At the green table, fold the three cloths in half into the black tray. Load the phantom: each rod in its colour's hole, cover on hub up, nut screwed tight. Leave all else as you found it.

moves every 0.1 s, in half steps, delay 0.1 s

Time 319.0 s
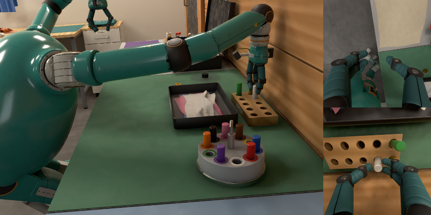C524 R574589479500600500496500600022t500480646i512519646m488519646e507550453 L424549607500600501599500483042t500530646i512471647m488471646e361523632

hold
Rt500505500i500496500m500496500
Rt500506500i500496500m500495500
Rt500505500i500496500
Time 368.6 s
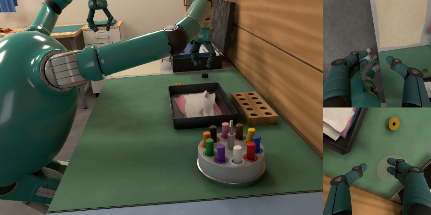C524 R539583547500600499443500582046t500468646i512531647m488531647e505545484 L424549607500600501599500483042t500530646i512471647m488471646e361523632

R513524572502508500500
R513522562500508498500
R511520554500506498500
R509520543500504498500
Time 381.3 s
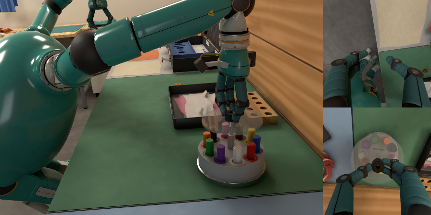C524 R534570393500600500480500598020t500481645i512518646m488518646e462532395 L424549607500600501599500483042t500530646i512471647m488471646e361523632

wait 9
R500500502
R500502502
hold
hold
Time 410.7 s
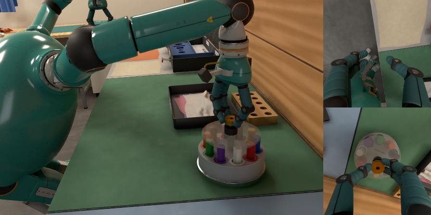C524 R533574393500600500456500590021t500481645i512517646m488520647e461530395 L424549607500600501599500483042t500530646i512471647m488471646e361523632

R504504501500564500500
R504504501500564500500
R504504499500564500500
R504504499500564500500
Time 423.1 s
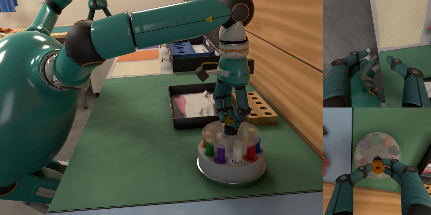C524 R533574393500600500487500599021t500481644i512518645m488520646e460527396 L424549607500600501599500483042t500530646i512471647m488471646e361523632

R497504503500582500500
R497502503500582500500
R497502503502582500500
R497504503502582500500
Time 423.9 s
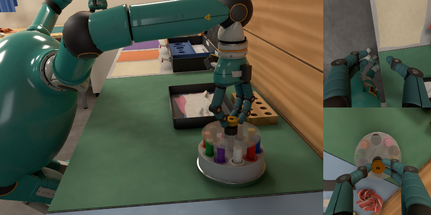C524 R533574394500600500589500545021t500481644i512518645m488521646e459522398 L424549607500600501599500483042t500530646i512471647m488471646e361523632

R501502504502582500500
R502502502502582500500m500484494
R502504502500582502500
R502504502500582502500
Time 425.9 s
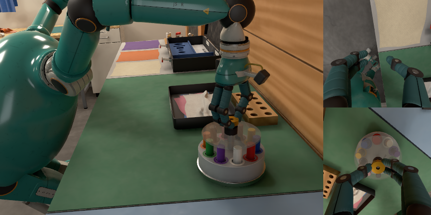C524 R534574394500600500415500447021t500481644i512518645m488520645e462511408 L424549607500600501599500483042t500530646i512471647m488471646e361523632

R498504498500526502500
hold
hold
R500500500500500500500
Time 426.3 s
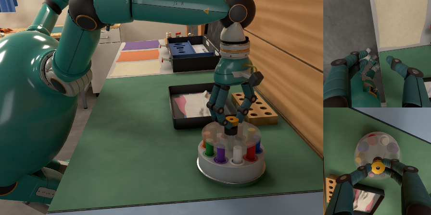C524 R534574394500600500409500458021t500481644i512518645m488520645e462511409 L424549607500600501599500483042t500530646i512471647m488471646e361523632

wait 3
Rt500516493i500491497m500487496
Rt500507498i500496499m500495499
Rt500499500i500501500m500501500
Rt500498500i500502500m500502500
Rt500497500i500503500m500503500
Rt500497500i500504500m500504500
Rt500491500i500509500m500508500
Ri500508501m500505501
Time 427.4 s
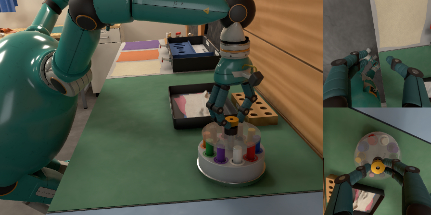C524 R534574394500600500410500457029t500477645i512522645m488525646e462511409 L424549607500600501599500483042t500530646i512471647m488471646e361523632

Rm500504501
Ri500503501
Rt500499501m500501500
hold
hold
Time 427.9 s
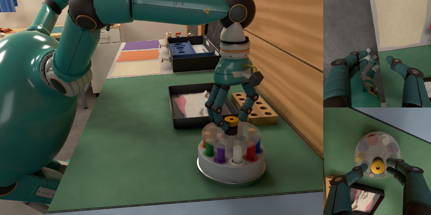C524 R534574394500600500410500457043t500469646i512529647m488530647e462511409 L424549607500600501599500483042t500530646i512471647m488471646e361523632

R498502498500478500500e495512485
R498502498500454500500
R498502500500430500500
R498500500500412500500
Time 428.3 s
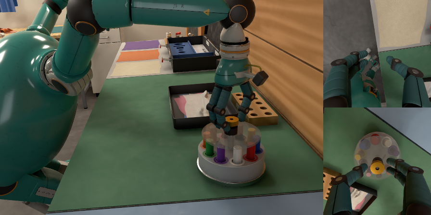C524 R534574394500600500422500437043t500469646i512529647m488530647e461512407 L424549607500600501599500483042t500530646i512471647m488471646e361523632

R500500500500404500500
R500500500500402498500
R500500500500402498500
R500500500500404500500
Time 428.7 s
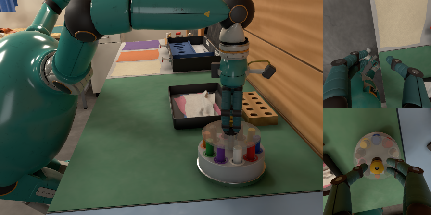C524 R534574394500600500484500401043t500469646i512529647m488530647e460515403 L424549607500600501599500483042t500530646i512471647m488471646e361523632

R500500500500402500500
R502500500500402500500
R500500500500402500500
R500500500500402498500
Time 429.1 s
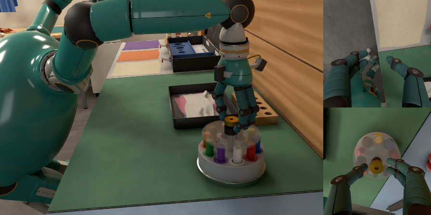C524 R534574394500600500555500416043t500469646i512529647m488530647e460518401 L424549607500600501599500483042t500530646i512471647m488471646e361523632

R500500500500402498500
R500500500500402500500
R500500500500404500500
R500500500500404500500
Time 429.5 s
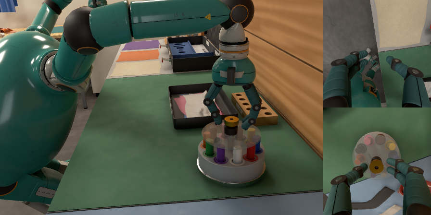C524 R534574394501600500599500484043t500469646i512529647m488530647e460522399 L424549607500600501599500483042t500530646i512471647m488471646e361523632

R500500500500402500500
R500502500500402500500
R500502500500402500500
R500500500500402500500
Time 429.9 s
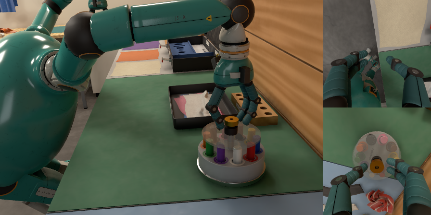C524 R534575394500600500583500556043t500469646i512529647m488530647e460524398 L424549607500600501599500483042t500530646i512471647m488471646e361523632

R500500500500402500500
R500500498500402500500
R500500500500402498500
R500500500500402498500
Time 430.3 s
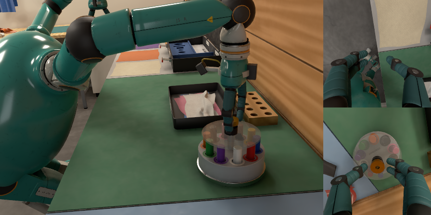C524 R534575394500600500523500597043t500469646i512529647m488530647e461526397 L424549607500600501599500483042t500530646i512471647m488471646e361523632

R500500500500402500500
R500500500500402500500
R502500500500402500500
R500500500500404500500
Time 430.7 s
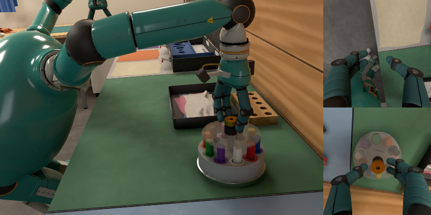C524 R534575393500600500451500587043t500469646i512529647m488530647e461527396 L424549607500600501599500483042t500530646i512471647m488471646e361523632

R500500500500404500500
R500500500500406498500
R500500500500422498500
R500500500500444500500
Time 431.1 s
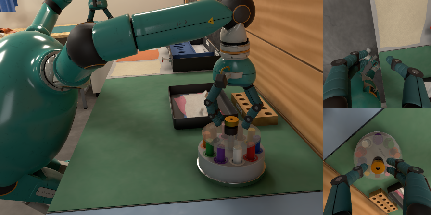C524 R534575393500600500410500543043t500469646i512529647m488530647e461528396 L424549607500600501599500483042t500530646i512471647m488471646e361523632

R500500500500470500500
hold
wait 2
R500498500t500506500i500495500m500495500
hold
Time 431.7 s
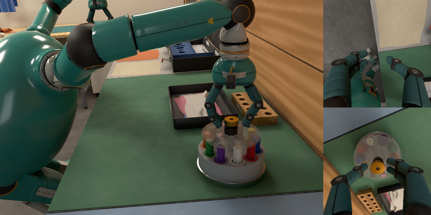C524 R534575393500600500403500525043t500469646i512529647m488530647e461529396 L424549607500600501599500483042t500530646i512471647m488471646e361523632

Rt500506500i500495500m500495500
Rt500506500i500495500m500495500
Rt500506500i500495500m500495500
Rt500506500i500495500m500495500
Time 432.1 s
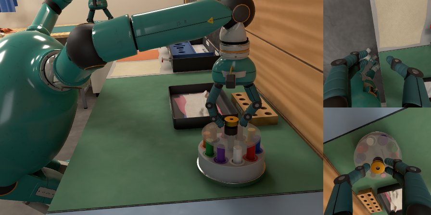C524 R534575393500600500403500525030t500477646i512523647m488524647e461529396 L424549607500600501599500483042t500530646i512471647m488471646e361523632

Rt500506500i500495500m500495500
Rt500501499i500495500m500499500
Rt500500499i500498500
R500500500t500512495i500493497m500492497
Rt500522491i500487495m500484495
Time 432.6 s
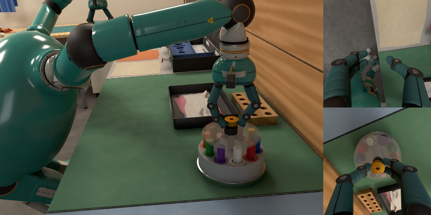C524 R534575393500600500403500525021t500481645i512518646m488521646e461529396 L424549607500600501599500483042t500530646i512471647m488471646e361523632

Rt500529486i500481492m500478492
Rt500527487
Ri500481492
Rm500479492
R500498502498502500500
R500500502498512500500
R498502500500526500500
R498504500500544500500
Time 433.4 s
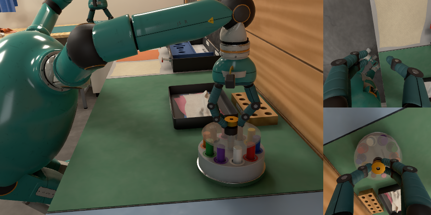C524 R534575393500600500405500532021t500482645i512518646m488521646e461528396 L424549607500600501599500483042t500530646i512471647m488471646e361523632

R498506500500558500500
R498504502500564500500
R500504502500564502500
R500506502500564502500
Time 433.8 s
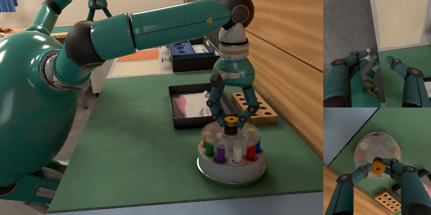C524 R534575393500600500423500564020t500482645i512517646m488520646e460527396 L424549607500600501599500483042t500530646i512471647m488471646e361523632

R500504502500564500500
R500504502500564500500
R500504502500564500500
R500504502500564500500
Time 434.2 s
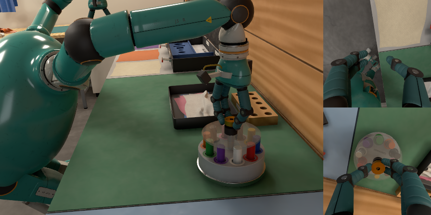C524 R533575393500600500468500595020t500482645i512517646m488521646e460526397 L424549607500600501599500483042t500530646i512471647m488471646e361523632

R500506502500564500500
R500506502500564502500
R502504502502564502500
R502504502502564500500
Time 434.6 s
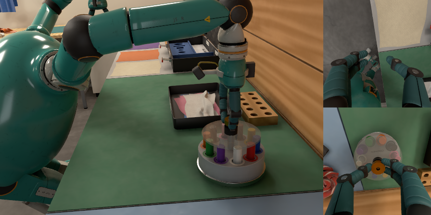C524 R533575393500600500516500599020t500482645i512517646m488521646e460524397 L424549607500600501599500483042t500530646i512471647m488471646e361523632

R502506502500564500500
R502506502500564502500
R502504502500564502500
R502506502500564500500
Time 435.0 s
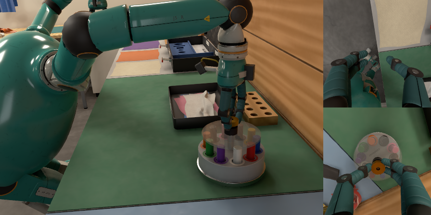C524 R533575394500600500560500580020t500482645i512517646m488521646e460522398 L424549607500600501599500483042t500530646i512471647m488471646e361523632

R502506502500564500500
R502506502500564500500
R504504501500564500500
R504504501500564502500
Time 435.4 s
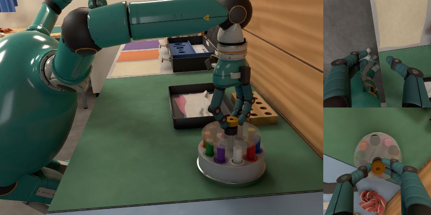C524 R533575394501600500590499543020t500482645i512517646m488521646e459521399 L424549607500600501599500483042t500530646i512471647m488471646e361523632

R502506500500564502500
R502506500500564500500
R502504500500564500500
R504506501500564500500
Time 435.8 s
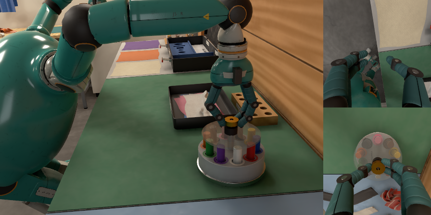C524 R533575394500600500600500496020t500482645i512517646m488521646e459519400 L424549607500600501599500483042t500530646i512471647m488471646e361523632

R502506498500564500500
R502504498500564500500
R502506498500564502500
R502506498500564502500
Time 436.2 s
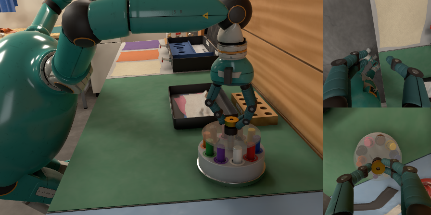C524 R533575395501600500587499450020t500482645i512517646m488521646e460517402 L424549607500600501599500483042t500530646i512471647m488471646e361523632

R502504498500564500500
R502506498500564500500
R502506498500564500500
R501504496500566500500
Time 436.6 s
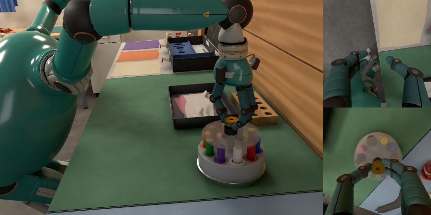C524 R534575395501600500553499415020t500482645i512517646m488521646e460515403 L424549607500600501599500483042t500530646i512471647m488471646e361523632

R501504496500566500500
R501506496500564502500
R501506496500564502500
R501506496500564500500
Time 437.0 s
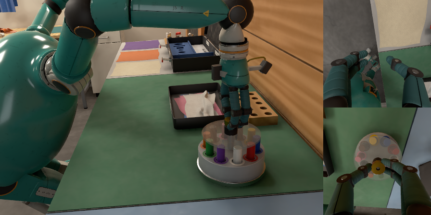C524 R534575395500600500513499401020t500482645i512517646m488521646e461514405 L424549607500600501599500483042t500530646i512471647m488471646e361523632

R501506496500564500500
R499506496500564502500
R499506496500564502500
R499506496500564500500
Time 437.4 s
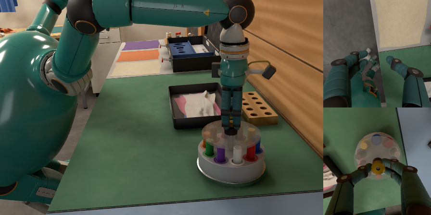C524 R534575394500600500460500408020t500482645i512517646m488520646e462512408 L424549607500600501599500483042t500530646i512471647m488471646e361523632

R499504496500564500500t500526488i500482493m500478491
R499504496500566502500
R499506496500562502500
R497506497500550500500
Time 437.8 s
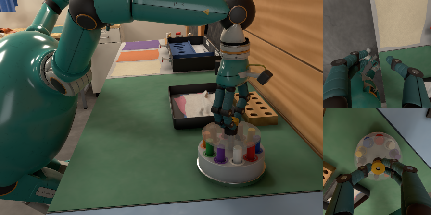C524 R535574394500600500422500438020t500482645i512517646m488520646e463510410 L424549607500600501599500483042t500530646i512471647m488471646e361523632

R497506497500536500500
R498506498500520502500
hold
hold
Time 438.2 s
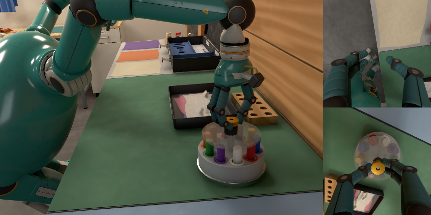C524 R534574394500600500410500456020t500482645i512517646m488520646e463509411 L424549607500600501599500483042t500530646i512471647m488471646e361523632

R500500500500500500500
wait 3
Rt500522490i500485494m500481493
Rt500510497i500494498m500492498
Rt500499500i500501500m500501500
Rt500498500i500502500m500502500
Rt500497500i500503500m500503500
Rt500497500i500503500m500503500
Rt500490500i500510500m500509500
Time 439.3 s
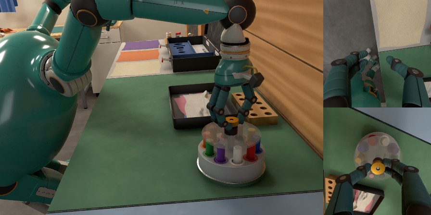C524 R534574394500600500410500457027t500478646i512520646m488523646e463509411 L424549607500600501599500483042t500530646i512471647m488471646e361523632

Rm500507500
Rm500504500
Rm500501500
Ri500501501
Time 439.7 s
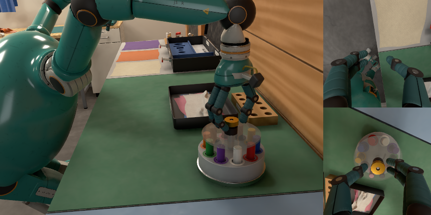C524 R534574394500600500410500457044t500469646i512530646m488530647e463509411 L424549607500600501599500483042t500530646i512471647m488471646e361523632

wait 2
R498502498500480500500e495512485
R498504498500456500500e491524467
R500504500500430500500
R500500500500412500500
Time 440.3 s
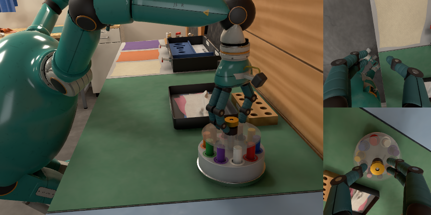C524 R534575394500600500422500437044t500469646i512530647m488530647e461513406 L424549607500600501599500483042t500530646i512471647m488471646e361523632

R500500502500404500500
R500500500500402498500
R500500500500402500500
R500498500500404500500
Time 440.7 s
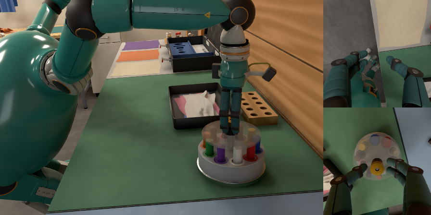C524 R534575394500600500484500401044t500469646i512530647m488530647e461516403 L424549607500600501599500483042t500530646i512471647m488471646e361523632

R502498500500404498500
R500500500500402500500
R500500500500402500500
R500500500500402500500
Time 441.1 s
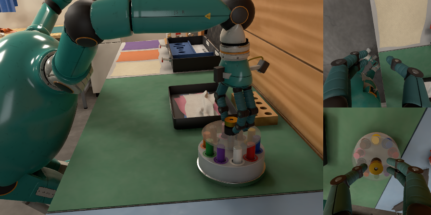C524 R534575394500600500547500412044t500469646i512530647m488530647e460518401 L424549607500600501599500483042t500530646i512471647m488471646e361523632

R500498500500402500500
R500498500500402500500
R500500500500402500500
R500500500500402500500
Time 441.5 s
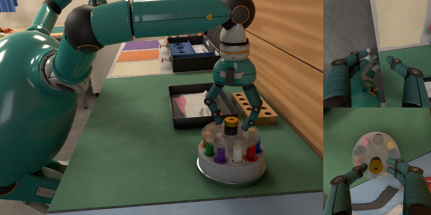C524 R534575393500600500597500476044t500469646i512530647m488530647e460521399 L424549607500600501599500483042t500530646i512471647m488471646e361523632

R500500500500402500500
R500500500500402500500
R500500500502402500500
R500500500502402500500
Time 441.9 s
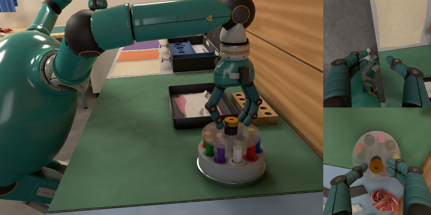C524 R534575394500600500592500539044t500469646i512530647m488530647e461523398 L424549607500600501599500483042t500530646i512471647m488471646e361523632

R500500498500404498500
R500498498500404498500
R500498500500402500500
R500500500500402500500
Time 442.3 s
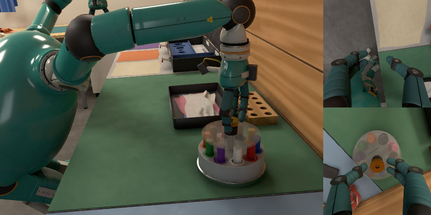C524 R534575393500600501533499595044t500469646i512530647m488530647e461525397 L424549607500600501599500483042t500530646i512471647m488471646e361523632

R500500500500402500500
R500500500500402500500
R500500500500402498500
R500500500500402498500
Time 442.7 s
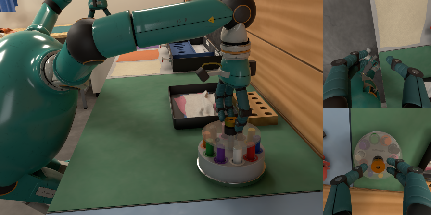C524 R534575393499600500468499595044t500469646i512530647m488530647e461526397 L424549607500600501599500483042t500530646i512471647m488471646e361523632

R500498500498402500500
R502498500498406500500
R502500500500422500500
R500500500500444500500
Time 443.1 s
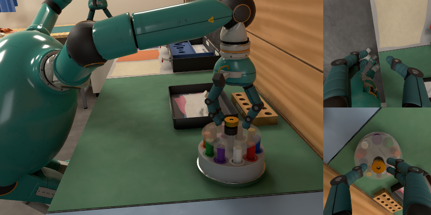C524 R534575393500600500410500543044t500469646i512530647m488530647e461528396 L424549607500600501599500483042t500530646i512471647m488471646e361523632

R500500500500470500500
hold
hold
R498500500500516500500
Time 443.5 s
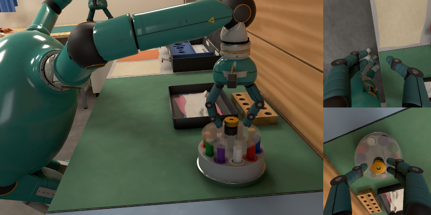C524 R534575393500600500403500524044t500469646i512530647m488530647e461528396 L424549607500600501599500483042t500530646i512471647m488471646e361523632

R498500500500530500500
R498500500500534500500
R500500502500532500500
R500500502500520500500
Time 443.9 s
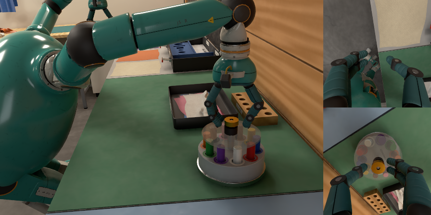C524 R534575393500600500410500544044t500469646i512530647m488530647e461528396 L424549607500600501599500483042t500530646i512471647m488471646e361523632

hold
hold
Rt500504500i500495500m500496500
Rt500505500i500494500m500495500
Rt500505500m500495500
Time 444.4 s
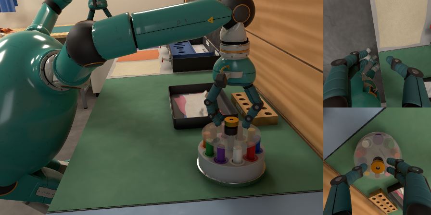C524 R534575393500600500413500549041t500470646i512528647m488528647e461527396 L424549607500600501599500483042t500530646i512471647m488471646e361523632

Rt500505500i500494500m500495500
Rt500505500i500494500m500495500
Rt500505500i500494500m500495500
Rt500505500i500494500m500495500
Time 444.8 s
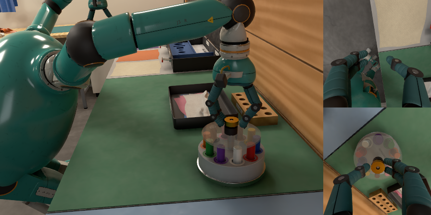C524 R534575393500600500413500549029t500476646i512521647m488523647e461527396 L424549607500600501599500483042t500530646i512471647m488471646e361523632

Rt500505500i500499500m500499500
Rt500501500i500498499
Rt500510496i500491496m500492497
Rt500519491i500483493m500484494
Rt500526488i500478491m500478492
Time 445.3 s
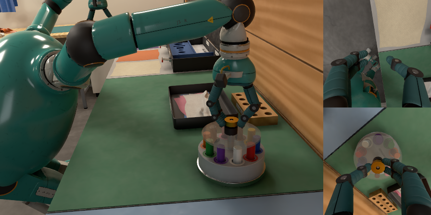C524 R534575393500600500413500549022t500481645i512519646m488520646e461527396 L424549607500600501599500483042t500530646i512471647m488471646e361523632

hold
Rt500524489
Rm500481493
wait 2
R500500500500506500500
R500500500500518500500
R500502500500532500500
